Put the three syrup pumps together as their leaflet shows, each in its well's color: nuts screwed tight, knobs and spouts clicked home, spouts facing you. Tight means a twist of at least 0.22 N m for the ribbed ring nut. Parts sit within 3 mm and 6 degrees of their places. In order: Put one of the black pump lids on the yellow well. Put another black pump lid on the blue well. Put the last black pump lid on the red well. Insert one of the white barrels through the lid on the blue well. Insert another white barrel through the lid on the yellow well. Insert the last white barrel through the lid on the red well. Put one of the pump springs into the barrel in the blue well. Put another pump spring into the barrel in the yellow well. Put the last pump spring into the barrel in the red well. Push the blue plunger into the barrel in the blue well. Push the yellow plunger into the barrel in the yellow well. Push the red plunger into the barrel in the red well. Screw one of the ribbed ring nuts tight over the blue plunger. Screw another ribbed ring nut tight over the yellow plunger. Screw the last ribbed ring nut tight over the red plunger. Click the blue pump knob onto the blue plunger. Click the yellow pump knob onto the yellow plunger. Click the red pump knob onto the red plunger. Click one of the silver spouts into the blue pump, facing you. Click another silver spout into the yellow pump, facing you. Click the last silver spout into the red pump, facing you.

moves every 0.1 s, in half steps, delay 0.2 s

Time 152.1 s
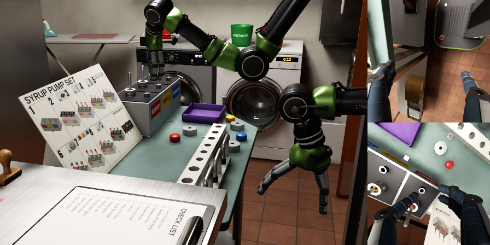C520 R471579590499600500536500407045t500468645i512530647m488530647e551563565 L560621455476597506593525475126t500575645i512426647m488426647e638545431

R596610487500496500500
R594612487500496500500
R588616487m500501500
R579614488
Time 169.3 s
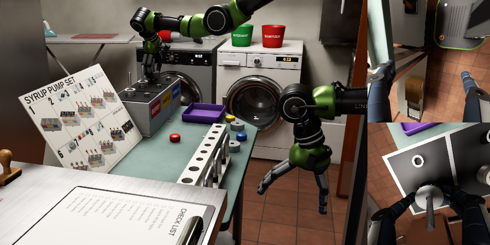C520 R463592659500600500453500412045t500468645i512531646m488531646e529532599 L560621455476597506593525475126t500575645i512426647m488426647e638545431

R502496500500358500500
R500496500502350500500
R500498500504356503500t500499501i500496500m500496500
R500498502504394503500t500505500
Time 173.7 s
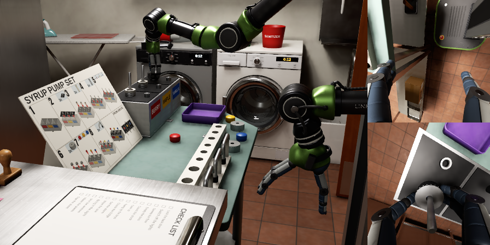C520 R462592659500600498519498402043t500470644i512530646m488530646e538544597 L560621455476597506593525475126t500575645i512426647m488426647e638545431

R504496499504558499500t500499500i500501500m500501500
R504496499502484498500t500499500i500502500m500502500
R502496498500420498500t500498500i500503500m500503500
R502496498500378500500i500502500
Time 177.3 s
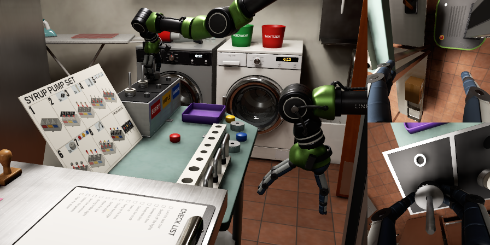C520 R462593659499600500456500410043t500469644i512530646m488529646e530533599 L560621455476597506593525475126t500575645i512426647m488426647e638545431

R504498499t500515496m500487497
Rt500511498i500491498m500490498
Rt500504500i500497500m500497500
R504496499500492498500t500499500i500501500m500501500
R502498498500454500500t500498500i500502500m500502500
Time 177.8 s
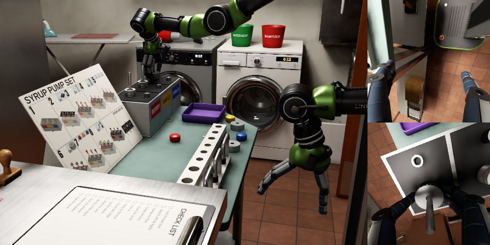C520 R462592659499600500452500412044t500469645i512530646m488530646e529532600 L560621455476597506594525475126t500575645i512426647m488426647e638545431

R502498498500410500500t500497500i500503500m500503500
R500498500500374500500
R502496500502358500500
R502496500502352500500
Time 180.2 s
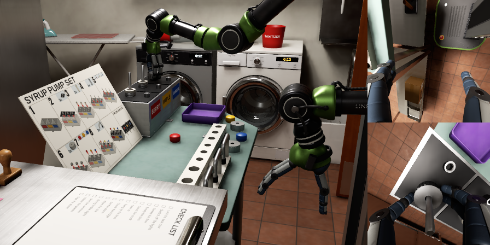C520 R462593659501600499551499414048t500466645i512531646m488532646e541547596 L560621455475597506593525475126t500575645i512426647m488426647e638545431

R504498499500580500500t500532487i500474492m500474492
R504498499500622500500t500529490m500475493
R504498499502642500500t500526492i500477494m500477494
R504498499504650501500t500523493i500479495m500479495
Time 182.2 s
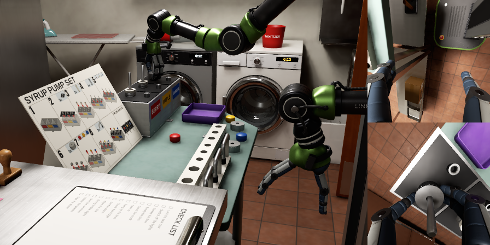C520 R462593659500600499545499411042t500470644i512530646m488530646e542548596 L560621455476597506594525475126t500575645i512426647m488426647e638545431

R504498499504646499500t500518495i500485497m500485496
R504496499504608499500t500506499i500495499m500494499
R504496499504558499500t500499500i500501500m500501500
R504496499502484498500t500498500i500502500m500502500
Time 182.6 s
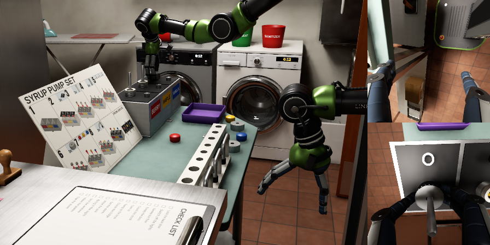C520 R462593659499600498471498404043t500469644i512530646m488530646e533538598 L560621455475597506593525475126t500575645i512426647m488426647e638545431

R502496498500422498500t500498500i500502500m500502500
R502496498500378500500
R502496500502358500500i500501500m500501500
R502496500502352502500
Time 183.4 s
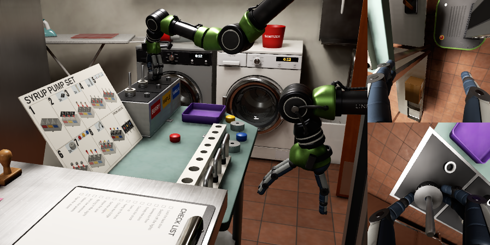C520 R462593659501600499551498414049t500465645i512531646m488532646e541547596 L560621455475597506593525475126t500575645i512426647m488426647e638545431

R504500499500580500500t500536484i500471490m500471490
R504498499500622500500t500531488i500473492m500473492
R504498499502642500500t500526491i500478494m500478494
R505498497502652498500t500523493i500481495m500481495
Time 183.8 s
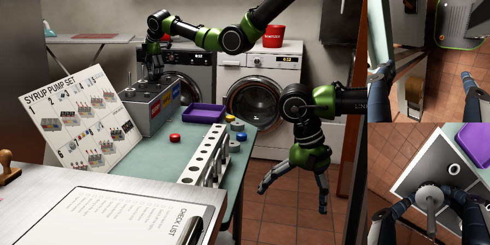C520 R462593659500600499545499411042t500470644i512530646m488529646e542548596 L560621455476597506594525475126t500575645i512426647m488426647e638545431

R504498499504646499500t500517496i500486497m500486497
R504496499504610499500t500506499i500495499m500495499
R504496499504558499500t500499500i500501500m500501500
R504496499502484498500t500499500i500502500m500502500
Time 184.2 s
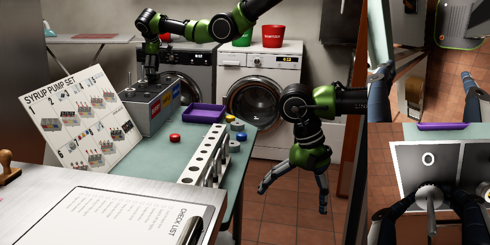C520 R462593659499600498471498404043t500470644i512530646m488530646e533538598 L560621455475597506593525475126t500575645i512426647m488426647e638545431

R502498498500422498500t500498500i500503500m500503500
R502498498500380500500
R502496500502360500500
R502496500502352502500t500500499
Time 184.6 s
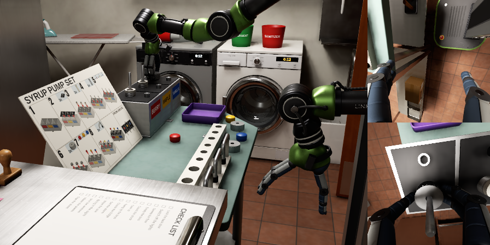C520 R462593659500600499477499403049t500466645i512533646m488532646e532536598 L560621455476597506593525475126t500575645i512426647m488426647e638545431

R500496500504356503500t500499501i500497501m500496501
R500496500504392503500t500505500i500496500m500496500
R500498502504444503500t500521495i500485497m500485497
R502498500502518500500t500537485i500472491m500473491
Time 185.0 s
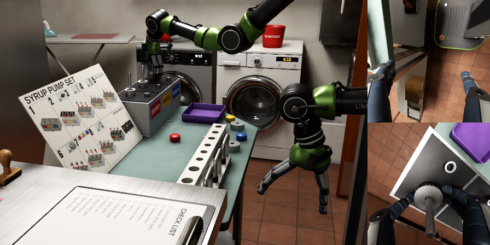C520 R462593659501600499551498414050t500465645i512532646m488532647e541547596 L560621455475597506593525475126t500575645i512426647m488426647e638545431

R504498501500580500500t500538483i500470489m500470489
R504498499500622500500t500531488i500474492m500474492
R504498499502642500500t500527491i500478494m500478494
R505498497502652498500t500523493i500480495m500480495
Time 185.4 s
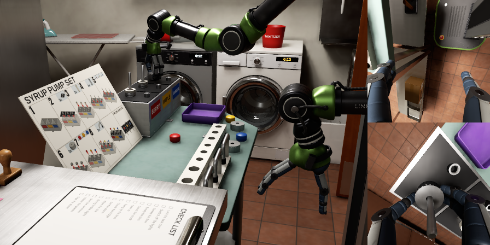C520 R462593659500600499545499411042t500470644i512530646m488529646e542548596 L560621455476597506594525475126t500575645i512426647m488426647e638545431

R504498499504646499500t500521494i500482496m500483496
R506496499504610499500t500520495i500484496m500484496
Rt500519495m500485496
R504496499502530498500t500518495i500485496
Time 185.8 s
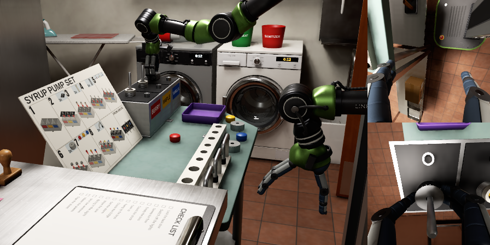C520 R462593659499600499471498404043t500470644i512530646m488530646e533538598 L560621455475597506593525475126t500575645i512426647m488426647e638545431

Rt500517496m500486497
Ri500486497
hold
R504498499t500516496
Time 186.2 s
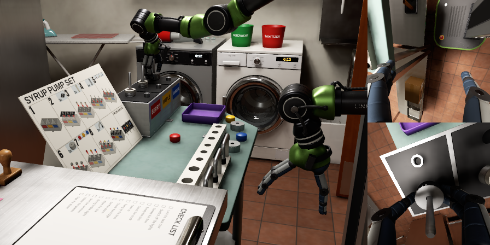C520 R462593659500600500453500412043t500470644i512530646m488530646e529531600 L560621455476597506594525475126t500575645i512426647m488426647e638545431

Rt500512497i500490498m500490498
R504496499t500504499i500496499m500496499
R504496499500492500500t500499500i500501500m500501500
R502496498500454500500t500498500i500502500m500502500
R502496498500410500500t500497500i500503500m500503500
R500496498500376500500
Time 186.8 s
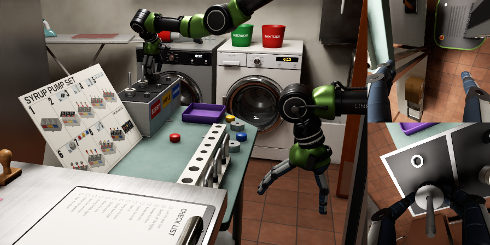C520 R463593659500600500453500412045t500468645i512531646m488531646e529531600 L560621455476597506594525475126t500575645i512426647m488426647e638545431

R502496498502358500500
R500496500502352500500
R500498500504356503500t500503501i500496500m500496500
R500498502504394503500t500505500
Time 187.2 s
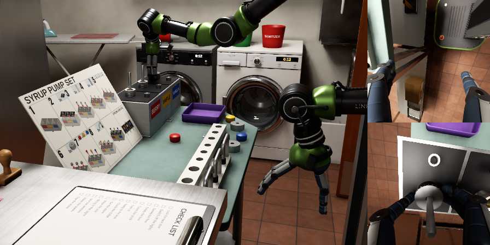C520 R463593659500600498505498400051t500466645i512534646m488534646e537542597 L560621455475597506593525475126t500575645i512426647m488426647e638545431

R502498502504444503500t500521495i500484497m500484497
R502498500502518502500t500535486i500474492m500474492
R504498499500580500500t500535485i500472491m500472491
R504498499500622500500t500532487i500474492m500473491
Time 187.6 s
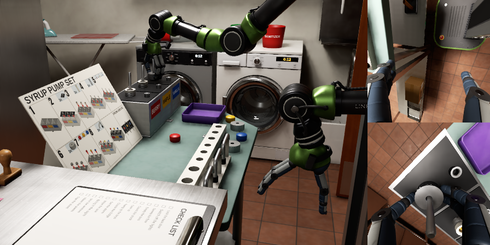C520 R462593659500600500563499422044t500469645i512531646m488530646e544549597 L560621455475597506593525475126t500575645i512426647m488426647e638545431

R505498497502642500500t500527491i500478494m500477494
R505498497502650498500t500523493i500481495m500481495
R504498499504646499500t500517496i500487497m500486497
R504496499504610499500t500506499i500495499m500495499
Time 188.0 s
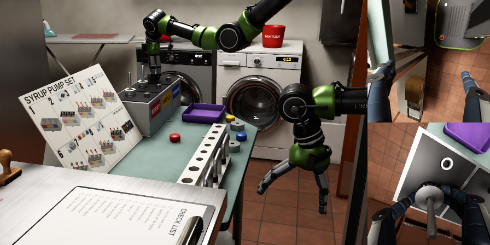C520 R462593659500600498519498402042t500470644i512530646m488530646e539545596 L560621455476597506593525475126t500575645i512426647m488426647e638545431

R504496499504558499500t500499500i500501500m500501500
R502496498502484498500t500498500i500502500m500502500
R502496498500422498500t500498500i500503500m500503500
R502496498500378500500t500498500
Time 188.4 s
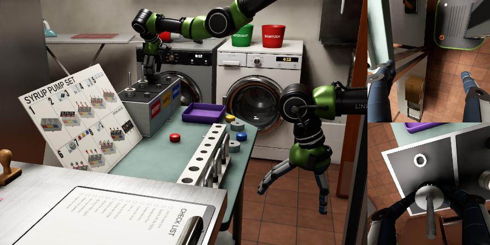C520 R463593659499600500457500410045t500469645i512531646m488531646e530533599 L560621455475597506593525475126t500575645i512426647m488426647e638545431

R502496500500358500500
R502496500502352502500
R500496500504358503500t500503501i500496501m500496501
R500496502504394503500t500499501
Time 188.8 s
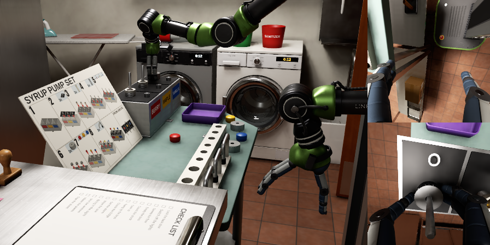C520 R463593659500600498506498400051t500466645i512533646m488533646e537543597 L560621455475597506593525475126t500575645i512426647m488426647e638545431

R500498502504444503500i500495500m500495500
R502498500502518500500t500509498i500494498m500494498
R504500499500580500500t500529491i500480494m500480494
R502498498500622500500t500543480i500468488m500468488
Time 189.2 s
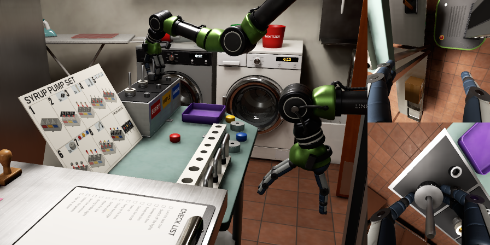C520 R462593659500600500563499422048t500465646i512531647m488530647e544549597 L560621455475597506593525475126t500575645i512426647m488426647e638545431

R502498500502642500500t500542479i500468487m500468487
R504498499502650498500t500540482i500468488m500468488
R504496499504646499500t500536484i500470489m500469489
R506496499504608499500t500535486i500471490m500471490
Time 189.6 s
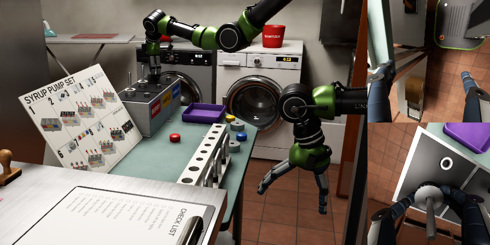C520 R462594659500600498518498402042t500470644i512529646m488529646e539544596 L560621455476597506593525475126t500575645i512426647m488426647e638545431

R506496499504564499500t500534487i500472491
Rt500533487m500472491
Rt500532488i500473491m500473491
hold
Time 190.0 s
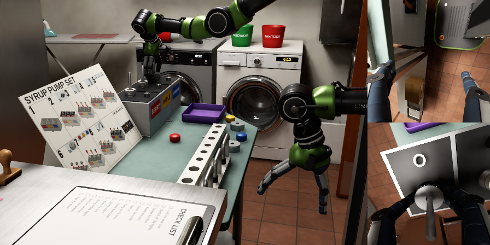C520 R462594659499600499456499410042t500470644i512529646m488529646e530533599 L560621455476597506593525475126t500575645i512426647m488426647e638545431

R504496499t500531488
Rt500524492i500480494m500480494
Rt500508498i500493499m500493499
R504494499500494498500t500499500i500501500m500501500
R502494498500468498500t500498500i500502500m500502500
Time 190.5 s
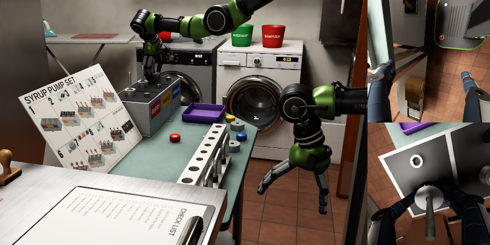C520 R462594659499600500452499412043t500469644i512529646m488529646e529531600 L560621455476597506594525475126t500575645i512426647m488426647e638545431

R502496500500436500500t500497500i500502500m500502500
R502496500502412500500
R502496500502406500500t500503501i500496500
R502498500502428500500
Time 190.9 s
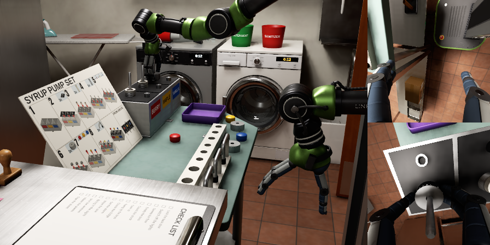C520 R463593659500600499469499405049t500466644i512532646m488532646e531534599 L560621455476597506593525475126t500575645i512426647m488426647e638545431

Ri500500501
R500500498t500507499i500494499m500493499
R500500498500498500500t500526491i500479494m500478494
R502502498500530500500t500540480i500465487m500466488
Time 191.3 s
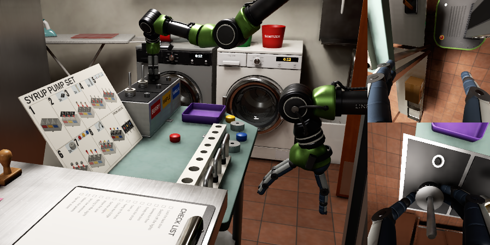C520 R463593659500600500505500400047t500468645i512532647m488533646e537543597 L560621455475597506593525475126t500575645i512426647m488426647e638545431

R502500498500564500500
R503500496500592500500t500536484i500468489m500468490
R503500496502600500500t500532486i500470490m500470491
R503498496502578500500t500531488i500472491m500472492
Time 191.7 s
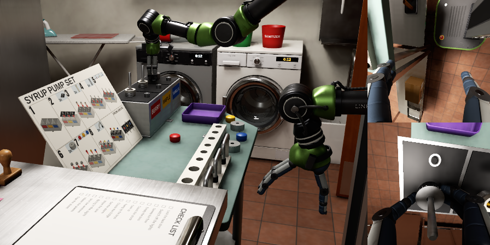C520 R463594659500600499488499401042t500471644i512530646m488531646e535541597 L560621455475597506593525475126t500575645i512426647m488426647e638545431

Rt500529489i500473492m500474493
Rt500528490i500474492m500475493
Ri500475492
Rt500527490m500476493
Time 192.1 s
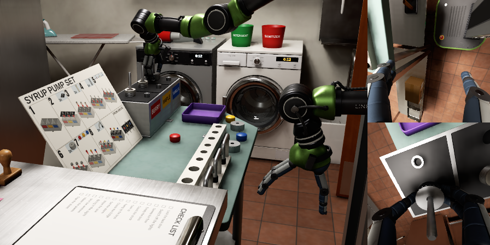C520 R463594659500600500451499413042t500471644i512530646m488531646e529531600 L560621455476597506593525475126t500575645i512426647m488426647e638545431

hold
Rt500520494i500482496m500482496
Rt500507498i500494499m500494499
R500498498502494500500t500499500i500501500m500501500
R500498500500460500500t500498500i500502500m500502500
R500496500500420500500t500498500i500503500m500503500
R500496500500388500500t500498500i500503500m500503500
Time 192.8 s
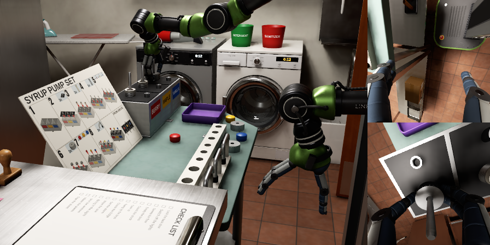C520 R463594659500600500450500413045t500469644i512531646m488531646e528530600 L560621455475597506593525475126t500575645i512426647m488426647e638545431

R502494498502378500500t500499501i500496500m500496500
R502496498504406501500t500508499i500493499m500492499
Rt500528491i500478494m500478494
R502500500t500543479i500466487m500467488
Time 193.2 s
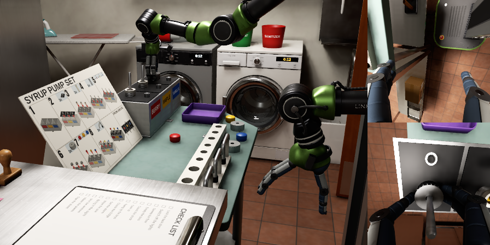C520 R462593659500600498496498400050t500466645i512533646m488533646e535541597 L560621455476597506594525475126t500575645i512426647m488426647e638545431

R502500500500498500500t500543477i500465486m500466486
R502500498500536500500t500541479m500466487
R502498498500576500500t500539482i500466488m500467488
R503500496502608500500t500538483i500467488m500468489
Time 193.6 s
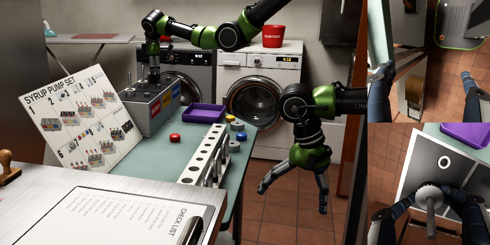C520 R462594659500600500520500402042t500471643i512529646m488530646e539545596 L560621455476597506593525475126t500575645i512426647m488426647e638545431

R505500497502616500500t500537484i500468489m500469489
R504498499504590499500t500536484i500469489
R504498499502554498500t500535485m500470490
Ri500470490
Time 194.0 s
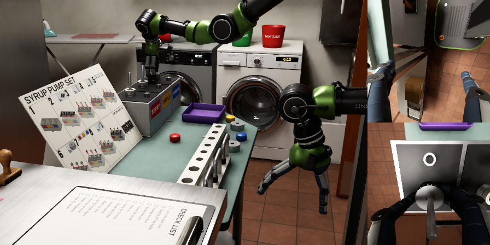C520 R463594659500600499474499403042t500470644i512529646m488530646e532537598 L560621455475597506593525475126t500575645i512426647m488426647e638545431

hold
hold
hold
Rt500528490i500477493m500477493
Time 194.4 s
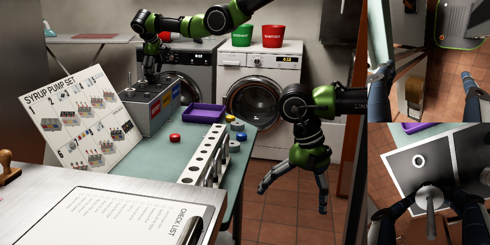C520 R463594659500600500454500411042t500470644i512529646m488530646e529531600 L560621455476597506593525475126t500575645i512426647m488426647e638545431

R503496496t500510498i500492499m500492499
Rt500499500i500501500m500501500
R503492496t500498500i500502500m500502500
R503478496t500498500i500503500m500503500
R507464493t500498500i500503500
R524458478i500502500
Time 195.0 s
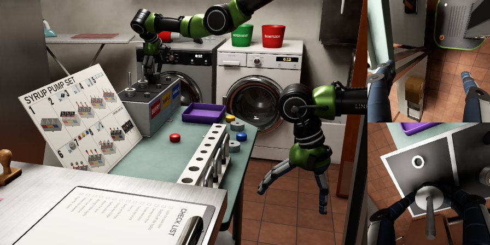C520 R463593659500600500453500412048t500467644i512532646m488532646e529531600 L560621455475597506593525475126t500575645i512426647m488426647e638545431

R546460458500498500500m500501500
R575472434500494500500t500499500i500502500m500502500
R599482416500492500500t500496501i500505500m500505500
R615496405500492500500t500494501i500506500
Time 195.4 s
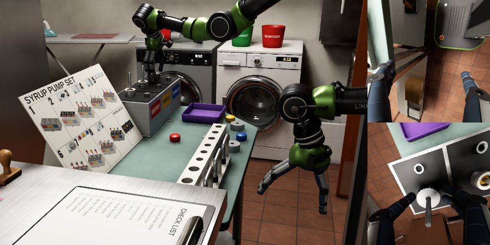C520 R466588656500600500453500412051t500466644i512533646m488534646e532536598 L560621455476597506594525475126t500575645i512426647m488426647e638545431

R622506400500490500500t500495501
R624516401500488498500m500502501
R625524403498488498500i500501501
R626534409498488498500
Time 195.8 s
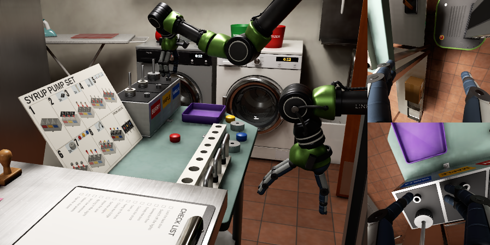C520 R483587642499600501457500410061t500460645i512539646m488538646e546555587 L560621455476597506593525475126t500575645i512426647m488426647e638545431

R628540413498486498500
R629548418500486500500
R628552420500488500500
R626554419500490500500
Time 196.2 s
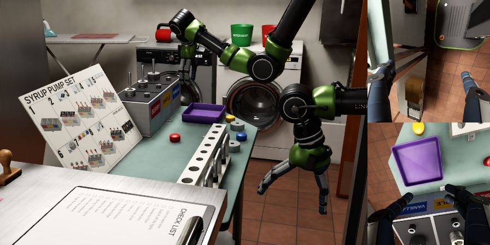C520 R502592628500600500464500407062t500460645i512540647m488539647e565568576 L560621455476597506593525475126t500575645i512426647m488426647e638545431

R623556419498492498500
R619558418498492498500
R617560416
R613564415500496500500
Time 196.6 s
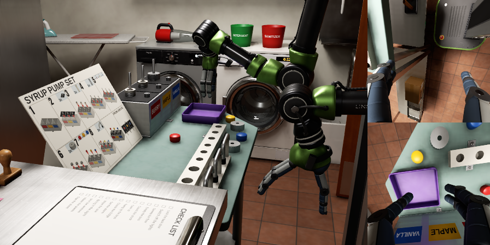C520 R522601615500600500469500405062t500460645i512540647m488539647e587575565 L560621455475597506593525475126t500575645i512426647m488426647e638545431

R606566418500496500500
R585564434
R561558454
R533540474
